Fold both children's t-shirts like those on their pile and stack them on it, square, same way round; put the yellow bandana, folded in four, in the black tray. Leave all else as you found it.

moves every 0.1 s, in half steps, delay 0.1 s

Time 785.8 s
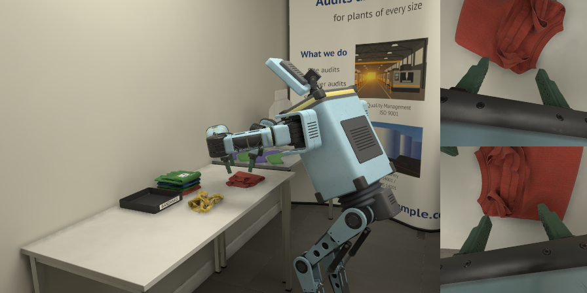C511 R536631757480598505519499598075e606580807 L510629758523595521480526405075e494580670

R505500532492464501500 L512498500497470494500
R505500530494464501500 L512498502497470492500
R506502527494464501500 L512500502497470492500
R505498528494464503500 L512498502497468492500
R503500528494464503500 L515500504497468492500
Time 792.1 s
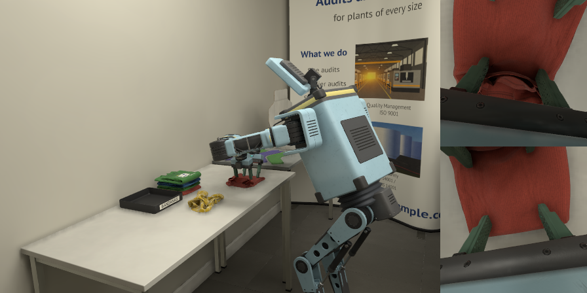C511 R537649781481593467414500551075e623592817 L524647759508599514586500449075e496586679

L480502467494500503500
L478502467494500503500
L478500465
L480498465e493488467
L480498465
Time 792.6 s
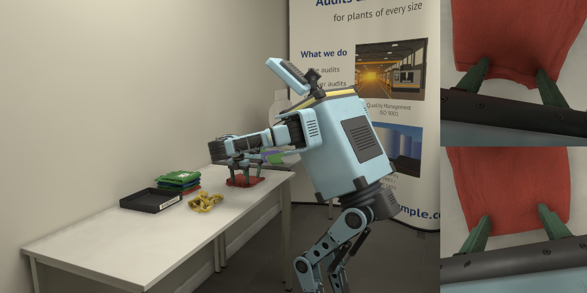C511 R537649781481593467414500551075e623592817 L519647750505599509586500450075e495584671

L480498467
L478496467
L479488469
L481482471
L484476474
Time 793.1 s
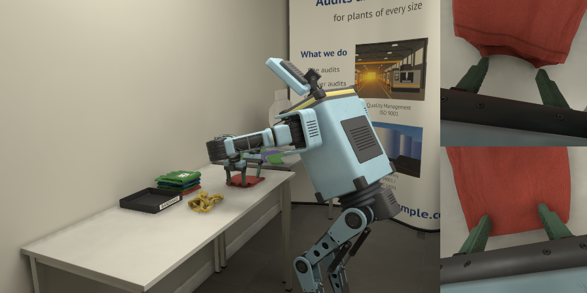C511 R537649781481593467414500551075e623592817 L514645741505599509586500450075e493582661

L486474478
L489472484
L492474487
L495476493
L497478494
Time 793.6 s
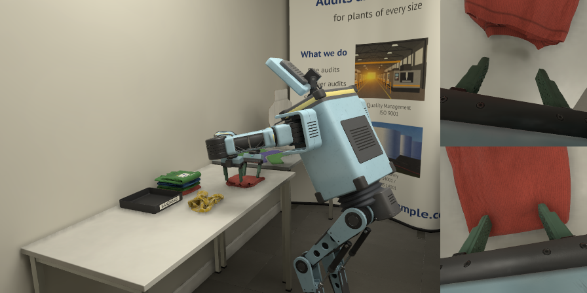C511 R537649781481593467414500551075e623592817 L511638736505599509586500450075e493578656

L497480496
L498486498
hold
hold
L500500500
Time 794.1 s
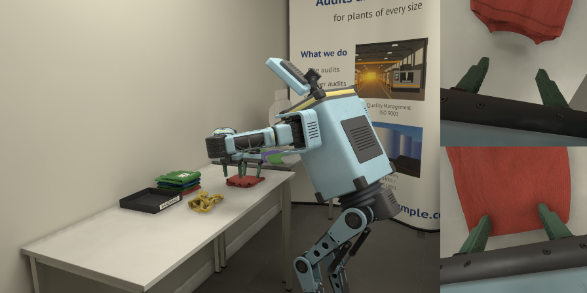C511 R537649781481593467414500551075e623592817 L510634735505599509586500450075e493577655

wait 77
R500504500502496500500
R500504500502494500500 L500498500500502502500
R500504502502490498500 L500498500501502504500
R502504502504486497500 L498498500501502504500
R502504500506482497500 L498496500501504504500
R502504500506480497500 L498494498503504506500
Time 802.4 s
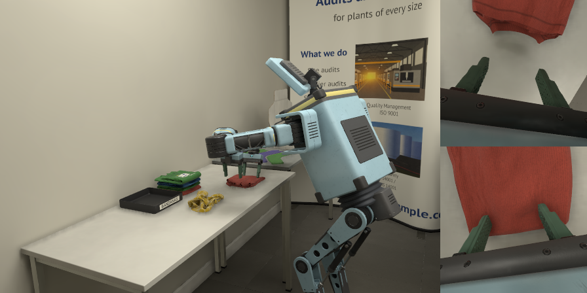C511 R537649781485593468410500543075e620591816 L510634735503599510585502448075e493577655

R504504499508476497500 L500494498503504508500
R504504501508474499500 L500494498503504508500
R506504501508472499500 L500494500503504506500
R506504499508472497500 L498494500503504508500
R506504499508472497500 L498494498503506508500e499490496
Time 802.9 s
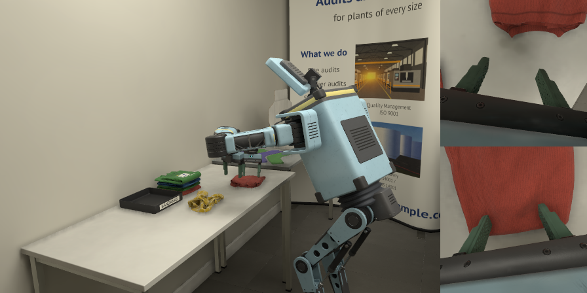C511 R538650781493596471402500522075e617590814 L510632735497599512583509445075e493576654

R506504499508472499500 L498494498503506508500
R506504499510472500500 L498494498503504508500
R506504499510472500500 L500494498503504508500
R508504499508472499500 L500494498503504508500
R508504499508472499500e491488495 L500494498503506508500
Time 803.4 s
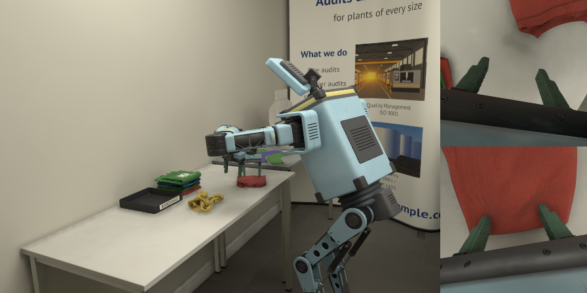C511 R540650781500598478400500498075e614588812 L510631734491598516579517442075e493574652

R508504499508472501500 L498494500503506508500
R508504499508472501500 L498494500503504506500
R508506499508472501500 L500496498503504506500
R508504499509472503500 L500494498503506508500
R510504496509472503500 L500494498503506508500
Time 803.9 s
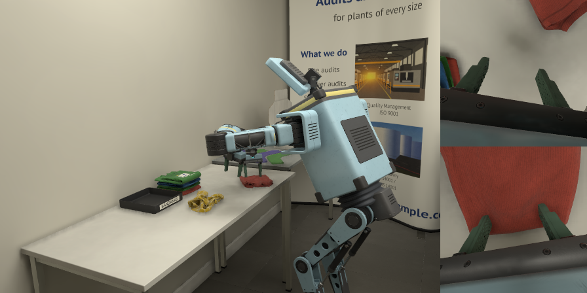C511 R541650781504599486404500473074e612586812 L509629734485597519575524439075e493574651

R510506498507472503500 L498494498503504508500
R508504499507472503500 L498494498503504508500
R510504498507472503500 L498494500503504508500
R510506498509472503500 L500494500503504508500
R510506498507472503500 L500494498503504508500
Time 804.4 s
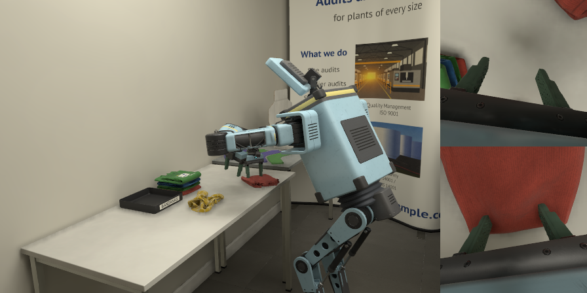C511 R543650780503600493413499450074e613585812 L509627733479595523571531436075e493573649

R510506498507474503500e503490506 L500494498503504506500
R508506499505478503500 L498496500501504506500
R508506499505482503500 L498496500501504506500
R506504499504484501500 L500496500503504504500
R506506499502488502500 L500498500503502504500
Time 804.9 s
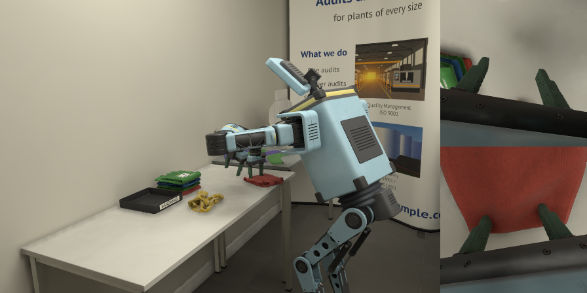C511 R545650780500600499425499434074e614583814 L509626733475593526566536434075e493573648

R504506499502490502500
L500500500
hold
hold
hold
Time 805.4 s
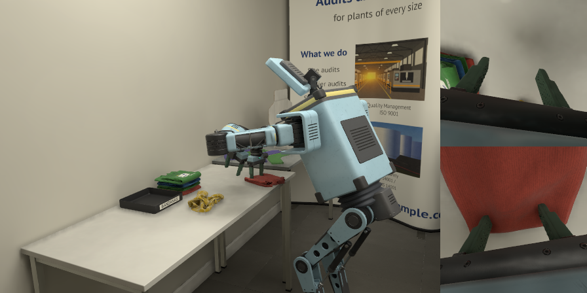C511 R545650779499600500428499430074e614583814 L509626733474593527565537434075e493573648

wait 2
B500501501
hold
R502506500 B499501502
B498502503
B498503503
B498503503
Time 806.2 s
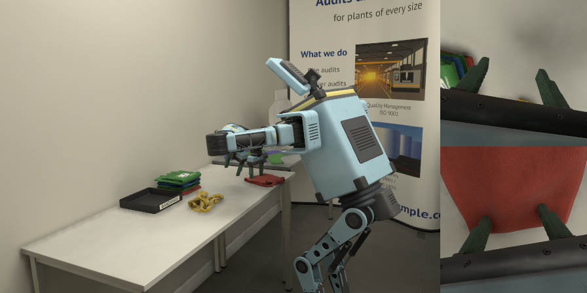C511 R545650778499600500429500430074e613583813 L509626731473593526566537435075e493573646

B499503503
B498503504
B498503504
B498504504
B498504505
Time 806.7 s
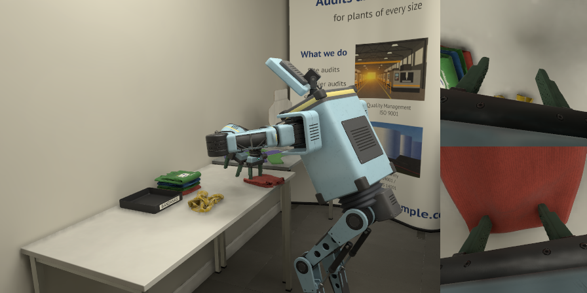C511 R543650775499600500430500429074e611583811 L508626727473593526567537436075e493573642

B497504505
B497504505
B497505505
B498505506
B498505506
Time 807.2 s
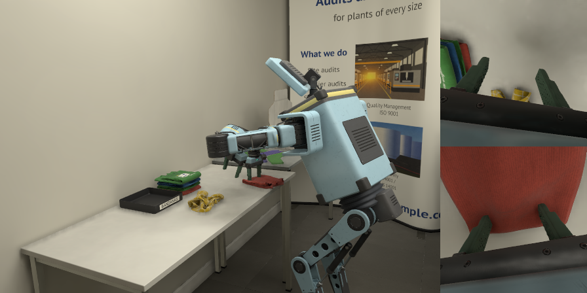C511 R541650770499600500432500427074e608583807 L506626722473593526568537437075e494573637

B497504505
B497504505
B497505505
B497505506
B497505506
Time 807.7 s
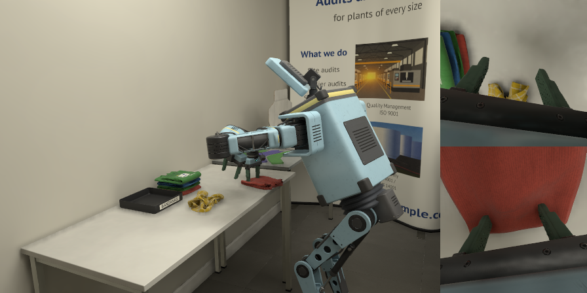C511 R539650766499600500433500426074e605583804 L505626717472593525569537438075e494573631

B498504505
B498504504
B498504505
B498504505
B498504504
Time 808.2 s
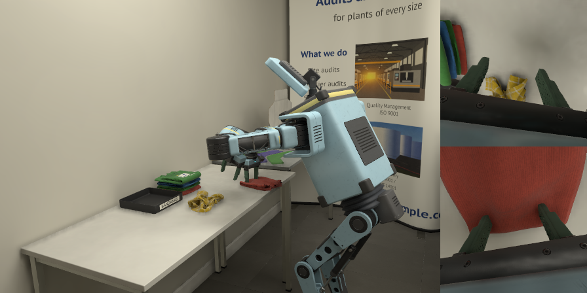C511 R536650761499600500434500424074e602583801 L504626712472593524571537440075e495573626

B498503503
B498503504
B498502504
B498502503
B499502502
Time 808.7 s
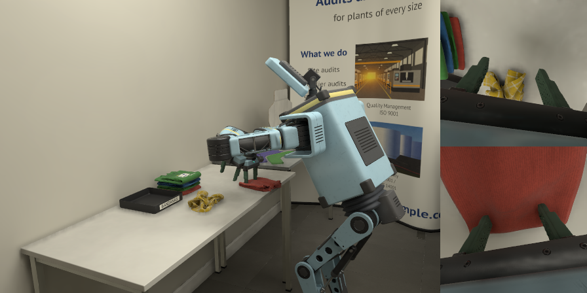C511 R535650758499600500435500424074e600583799 L503626708471593524571537441075e495573622

B499502501
B499501501
hold
hold
B500501501
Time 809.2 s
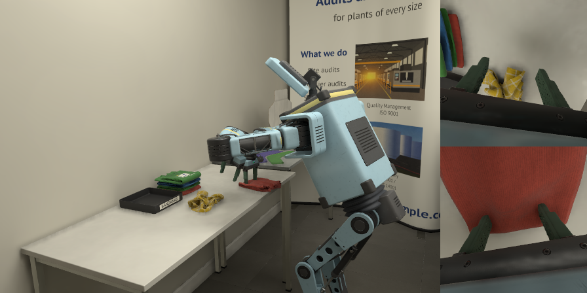C511 R535650757499600500436500423074e600583798 L503626707471593524571537441075e496573621

hold
hold
B499501501
B499502502
B499502503
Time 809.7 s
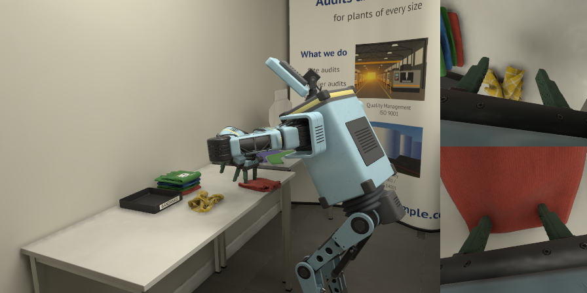C511 R535650756499600500436500423074e599583797 L503626706471593524572537441075e496573620

B499502503
B498503503
B498503503
B498503504
B498504504
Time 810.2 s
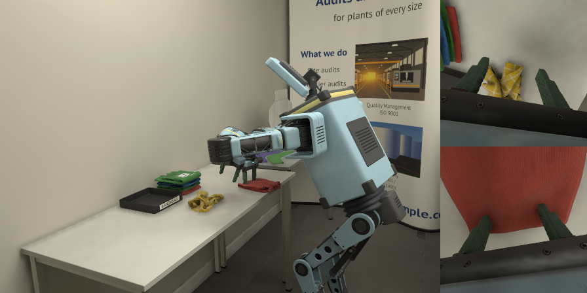C511 R533650753499600500437500422074e597583795 L502626703471593523572537442075e496573617

B498504505
B498504505
B497504505
B497505505
B497505505
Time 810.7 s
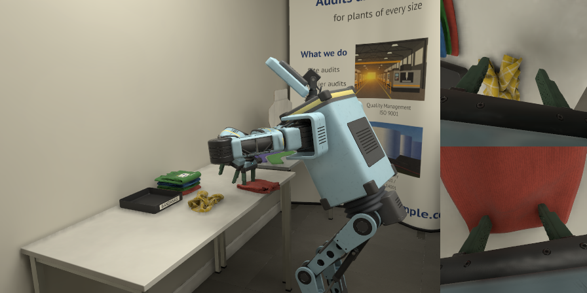C511 R532650749499600500438500421074e595583792 L501626698470593523573537443075e497573612

B498505505
B498504505
B497504506
B497505506
B497505506
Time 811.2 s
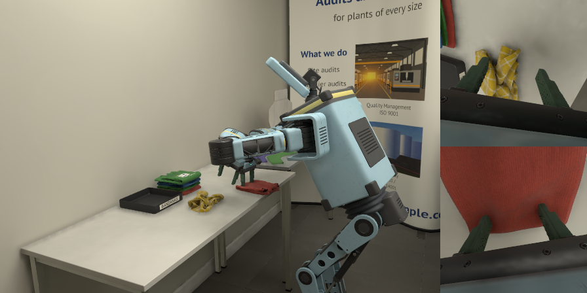C511 R530650744499600500440500420074e592583789 L501626693470593522575537445075e498573606

B497505505
B497504505
B498504505
B498504505
B498504504
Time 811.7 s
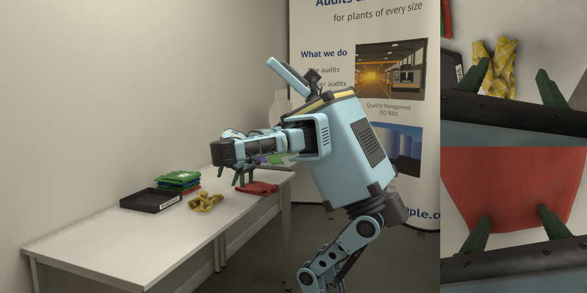C511 R528650740499600500442500419074e589583785 L500626687469593522576537446075e499573601

B498504504
B498503504
B498503504
B498502503
B499502502
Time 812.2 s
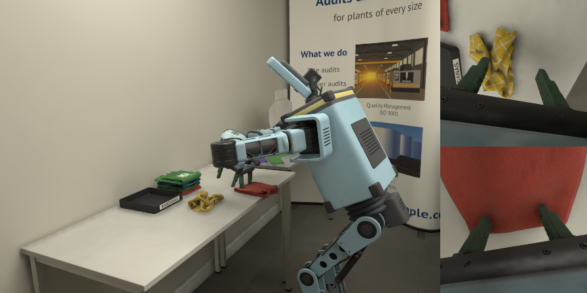C511 R527650736499600500443500418074e588583783 L500626684469593521576537448075e500573597

B499502502
hold
B499501501
hold
hold
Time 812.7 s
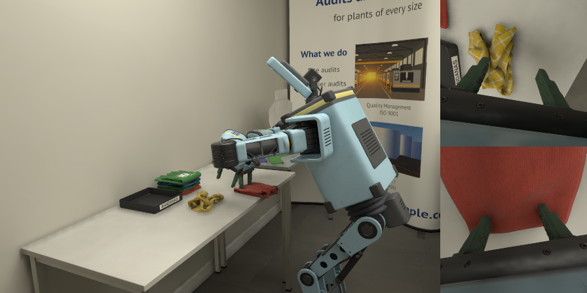C511 R527650735499600500443500418074e587583782 L499626682469593521577537448075e500573596

B500501501
hold
B499501502
B499502502
B499502503
B498503503
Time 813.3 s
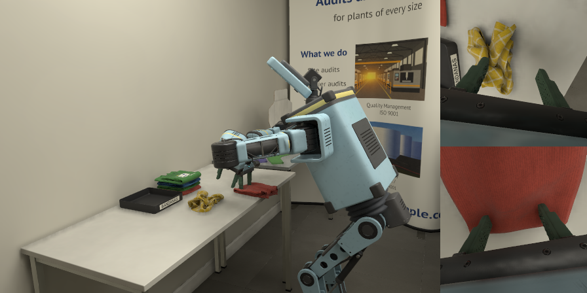C511 R526650734499600500444500417074e586583780 L499626681469593521577537448075e500573594

B498503504
B498504504
B498504505
B497504505
B497504505
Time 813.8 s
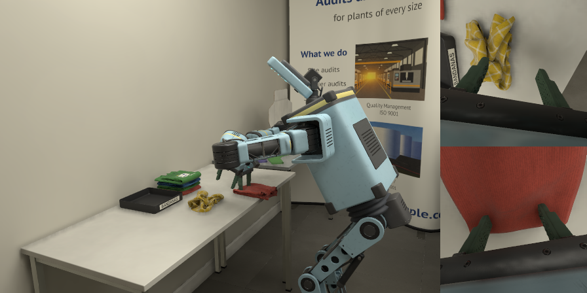C511 R525650730499600500445500417074e584583777 L499626676469593520578537450075e501573590

B497505505
B498505505
B498504505
B497504505
B497504505
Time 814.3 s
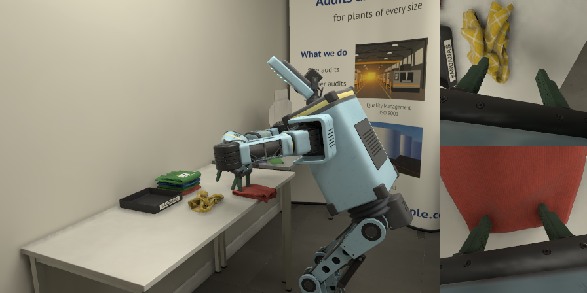C511 R523650725499600500446500416074e582583774 L498626671468593520579537451075e503573584

B498504505
B498504505
B498504505
B498504504
B498503503
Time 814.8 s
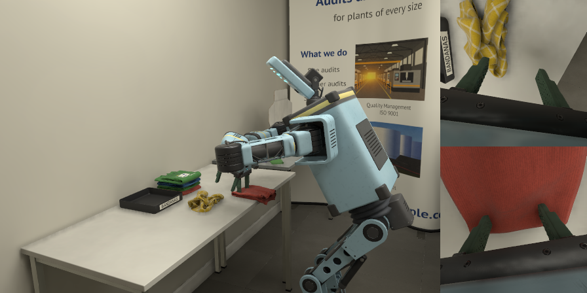C511 R522650721499600500448500415074e580583770 L498626666468593519580537452075e504573580

B498502503
B499502502
B499502502
hold
hold
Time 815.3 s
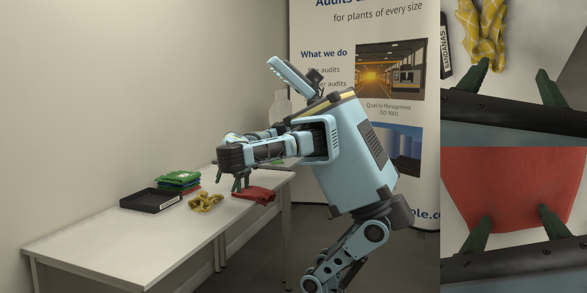C511 R522650718499600500449500414074e579583769 L498626664468593519580537453075e505573578

hold
hold
hold
R500500500
hold
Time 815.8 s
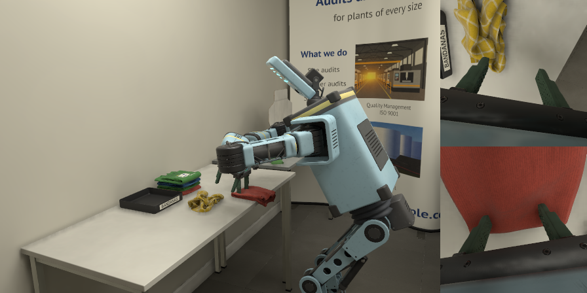C511 R522650718499600500449500414074e579583769 L498626664468593519580537453075e505573578

hold
R500496500500500500510 L500500502500500500510
R500486500500502502500
R500476502502502502500 L501500504
R502470502502502502500 L503500506
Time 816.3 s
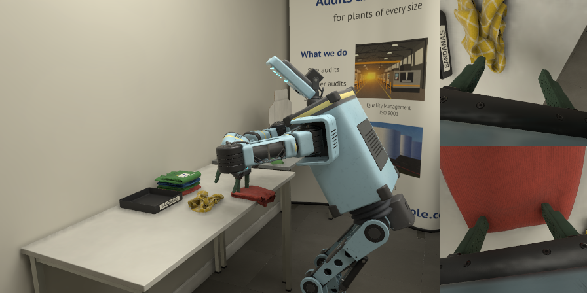C511 R522647718499600501448500415085e579581769 L498626664468593519580537453085e504573578

R502468502503506504500 L503500508
R503470504503512506500 L504500510
R503472504501522508500 L506500513
R505474505499530508500 L507502515
R505476507500532510500 L507502517
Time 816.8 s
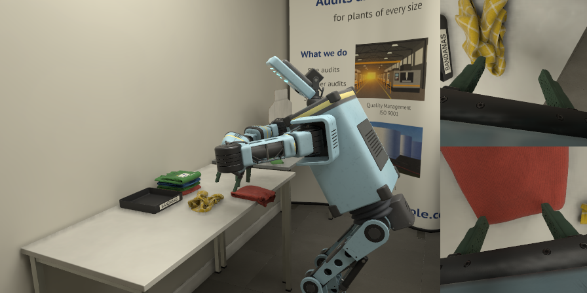C511 R523639719493600503435498424085e581578772 L500626667468593519580537453085e503574582

R506480509502534510500 L509500519
R508482509502534510500 L509500519
R510484511500534510500 L509500519
R510486511500534510500e510490513 L509500521
R510488511500534510500 L510500523
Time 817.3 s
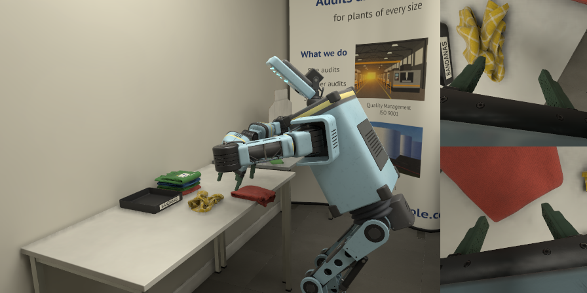C511 R525634722485599507415490448085e584576776 L502626672468593519580537453085e501574588

R508488509502534510500 L508500523
R508490509500534510500 L510500523
R508490509498534511500 L510500525504502501500
R510492509496534513500 L512502526508504501500
R509492507492532515500 L513502528508506501500
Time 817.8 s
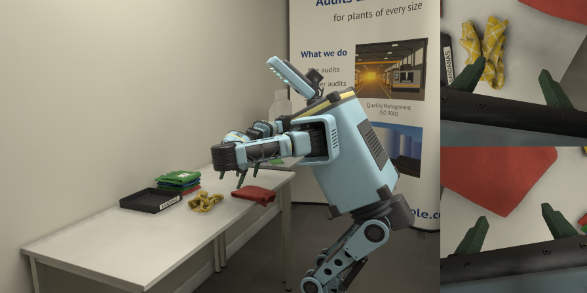C511 R527631724477597511405480477085e587576779 L504626679468592522579539453085e500575594

R507494505488532516500 L513502530508506501500
R507494507486532516500 L513502532508506501500
R507494507487532518500 L515504532508506501500
R507494505489532518500 L516504536511506502500e498504523
R509496505488532516500 L516504536511504502500
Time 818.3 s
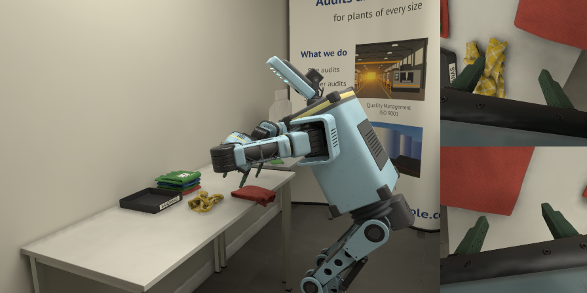C511 R529629726465593510407464509085e593579784 L508627688468590531576544452085e499578599

R507496505488532516500 L516504538508504501500
R507496505489530518500 L516504538508506501500
R507496503488528516500e516510510 L516504536508506501500
R507498505490526514500 L515504532506504501500
R507500503492522511500 L513504528506504501500
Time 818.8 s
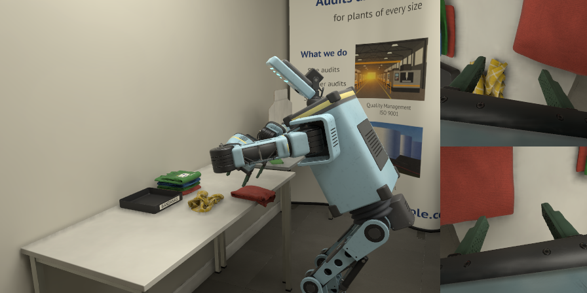C511 R531628727454588511420453537085e597583786 L512628697469587538573548452085e499580606

R504500501493516509500 L510502525
R502500502495512507500 L507502519504502501500
R502500502497510507500 L506502513
hold
L500500502
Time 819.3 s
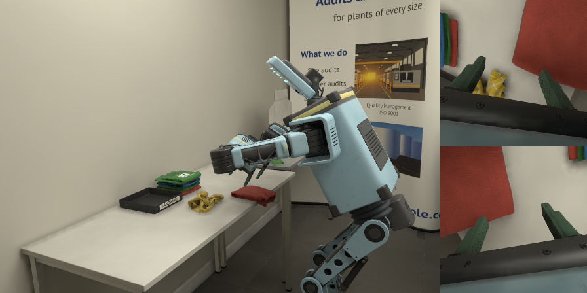C511 R531628728449585513428450548085e599586787 L514628702469585542572550452085e499582610

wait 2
B499500500
B491501500
B476502500
B461503500
B452503500
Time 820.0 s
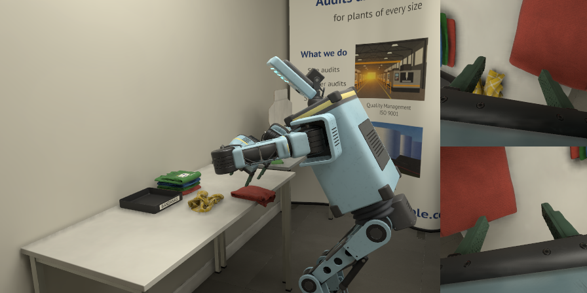C511 R536629725450585513428450548085e606585782 L519629699469586541573549452085e506582605

B452503500
B461503500
L496502503 B477502500
hold
hold
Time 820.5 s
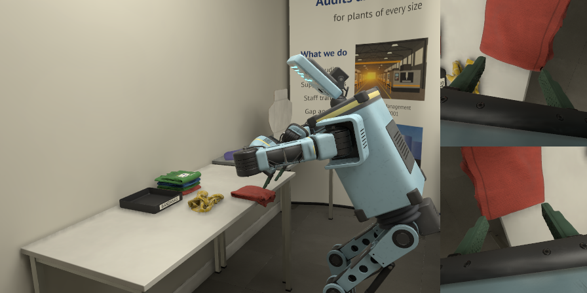C511 R554628712449585513428449548085e620585772 L537628686468585542572550452085e521582595

hold
hold
hold
hold
hold
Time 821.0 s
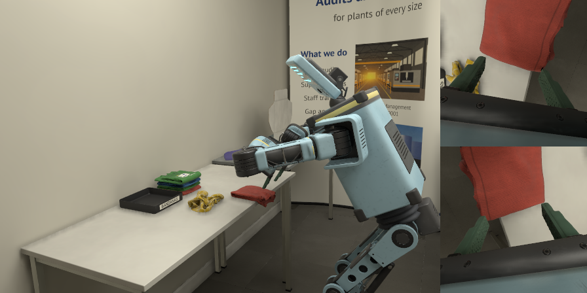C511 R552628713449585513428450548085e620585772 L535628687468585542572550452085e520582596

R506500497503500504500 L506500499503500504500
R513500490505500507500 L513500496505500507500
R520506485508502513500 L521504491508502513500
R523510482511502516500 L525506490511502516500
R525514480513502518500 L529510489513502520500
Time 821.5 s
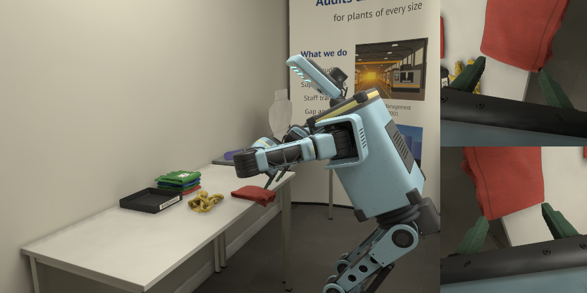C511 R555629711444581517432443546085e619588771 L538629686463581546568557454085e520584595

R525516480515502520500 L531512489515502520500
R525520482516502522500 L528516487515502520500
R523522482514502522500 L526518488515502520500
R522524484513502520500 L524522488516502522500
R520528487513502520500 L522524488514500522500
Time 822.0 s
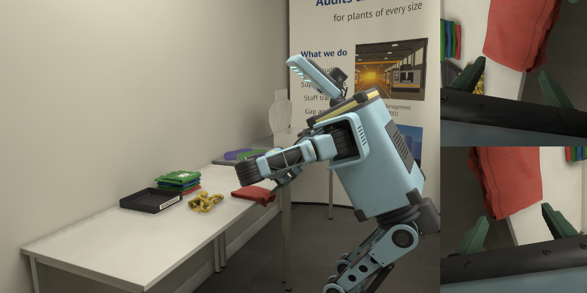C511 R562634706430565528446425538085e616596765 L546633683450566557555574462085e523594595

R518534487515500520500e488530474 L520530489515500520500
R518540487515500520500e487530472 L518538489515500520500
R515544490513500520500e491534471 L515544490513500520500
R513546492513500518500e498536474 L513546492513500520500e520540501
R509538494510500515500e505534479 L509538492510500515500e516530499
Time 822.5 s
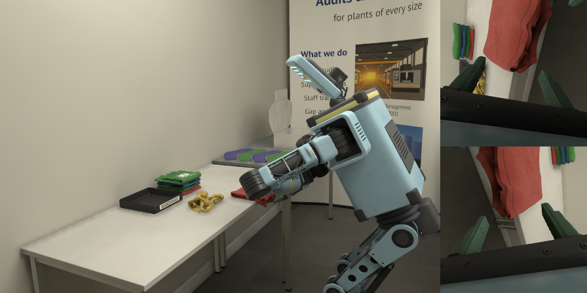C511 R567644702419547536461412527085e614605758 L551643680440547564539588472085e528606595

R505526495506500509500e510528486 L507526495508500509500e512520498
R504514497503500504500 L504514497505500505500
hold
hold
hold
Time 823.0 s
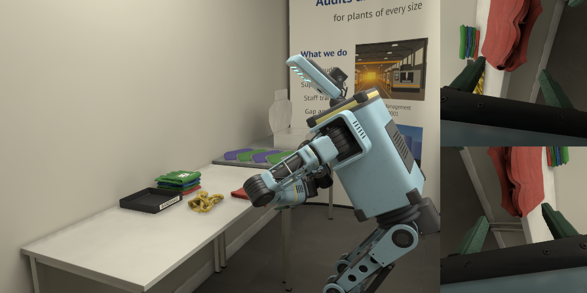C511 R568649702417540538466409523085e615609756 L552648679437540566533591477085e530609595

hold
R496502503500500502510e506508501 L498502500500500500510
R495506505e512512502 L494506503500500502500
R493508505502500502500e514514502 L493508505
R491508506503500504500e514512502 L491508508503500504500
R489512508503500506500e516514501 L489512508503500506500
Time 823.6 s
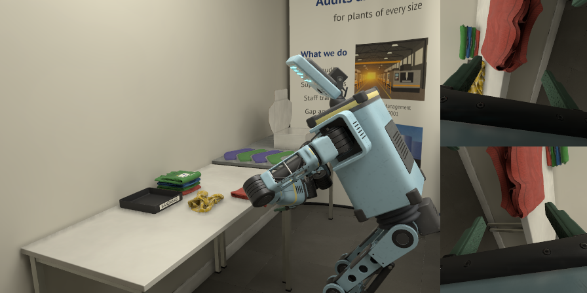C511 R567650702416539538468408523095e618612757 L551649680436539567532592477095e530609595

R485512510503500506500e517512503 L487512510505500505500
R484512513503500506500e515512504 L486512512505500505500
R482512513505500505500e513508504 L484510513505500505500
R480508513505500505500e507504503 L480508513503500506500
R478504516503500506500 L478504516503500506500
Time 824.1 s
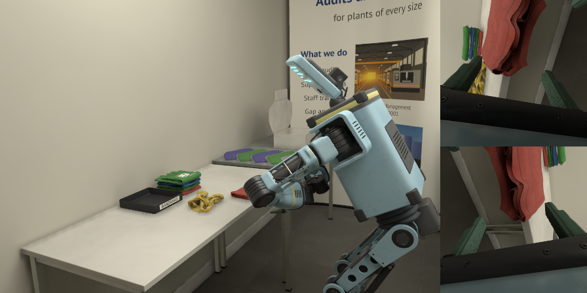C511 R563653706414533540473406519095e621614758 L547652683434533568527594481095e531610596

R477506518503500504500 L477504518503500506500
R473504519503500504500 L475502518505500505500
R475502518503500504500 L478502516
R476502516503500504500 L482502513503500504500
R480502513503500506500 L489500508503500504500
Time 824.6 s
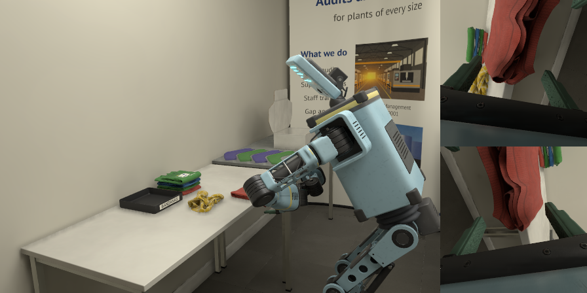C511 R556654710413529541476404517095e621613759 L541653687433528569523596484095e530610597

R485500508 L496496503
R496494503502500502500e494490501 L502486498500500502500e494490503
R504486499 L505476495
R507478495 L505472495
R507474495 L502474498500500498500
